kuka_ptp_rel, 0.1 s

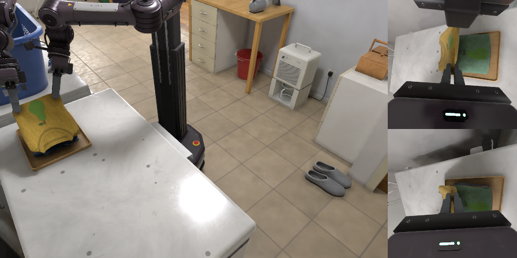R joints 95 28 -107 65 -48 7 -15, 709 -122 165, 41 29 -87, -42 -78 -46, 7. L joints 78 -4 -81 66 -85 -53 118, 603 -64 166, 61 13 -78, -43 -77 -46, 7. Torso joints 800. Base. Camera 1121 648 665, -70 -28 -66, -37 93 0

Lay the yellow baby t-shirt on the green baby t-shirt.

R: PTP_REL {A1 -0.29, A2 0.55, A3 0.01, A4 0.35, A5 0.33, A6 0.02, A7 -0.17}
R: GRIP(6.0)
L: PTP_REL {A1 -0.19, A2 -0.65, A3 -0.36, A4 -0.58, A5 0.07, A6 -0.27, A7 0.08}
L: GRIP(6.4)
